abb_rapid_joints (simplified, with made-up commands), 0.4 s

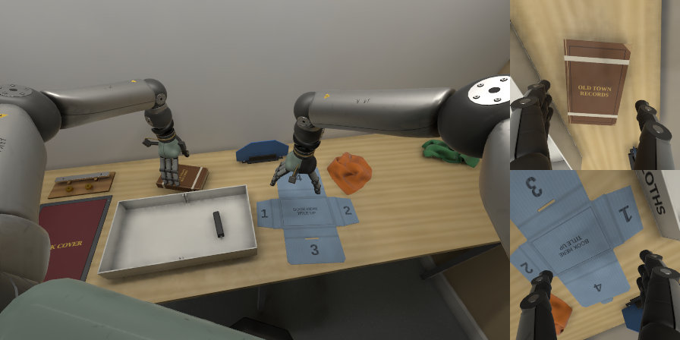R joints 101 -1 -124 70 -60 22 79, 595 -2 116, 0 0 -100, 11 99 0, 126, tips 0 -75 145, 23 74 147, 0 74 147, -23 74 147. L joints 92 48 -114 67 -69 10 -65, 594 440 78, 0 -1 -100, 100 7 0, 126, tips 0 73 146, 23 -74 147, 0 -74 147, -23 -74 147. Torso joints 776. Base. Camera 132 22 699, 63 16 -76, 25 -97 0
T_ROB_R: MoveAbsJ [101.1,-0.6,-124.4,70.0,-60.2,21.8,79.5], v10, fine, tool0;
T_ROB_R: g_MoveTo 126.1;
T_ROB_R: Set_thumb [0.0,-75.3,145.1];
T_ROB_R: Set_index [23.0,73.6,146.7];
T_ROB_R: Set_middle [0.0,73.6,146.7];
T_ROB_R: Set_ring [-23.0,73.6,146.7];
T_ROB_L: MoveAbsJ [91.7,48.0,-114.5,66.9,-68.8,10.3,-65.3], v10, fine, tool0;
T_ROB_L: g_MoveTo 126.1;
T_ROB_L: Set_thumb [0.0,72.8,145.8];
T_ROB_L: Set_index [23.0,-73.8,146.9];
T_ROB_L: Set_middle [0.0,-73.8,146.8];
T_ROB_L: Set_ring [-23.0,-73.9,146.8];
Set_torso [775.7];
Set_base [0.0,0.0,0.0];

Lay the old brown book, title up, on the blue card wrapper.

T_ROB_L: MoveAbsJ [89.5,47.7,-114.3,66.5,-66.5,9.4,-64.9], v50, fine, tool0;
T_ROB_L: Set_thumb [0.0,75.3,145.5];
T_ROB_L: Set_index [23.0,-74.4,147.0];
T_ROB_L: Set_middle [0.0,-74.4,146.9];
T_ROB_L: Set_ring [-23.0,-74.5,146.9];
Set_base [0.1,0.1,0.0];
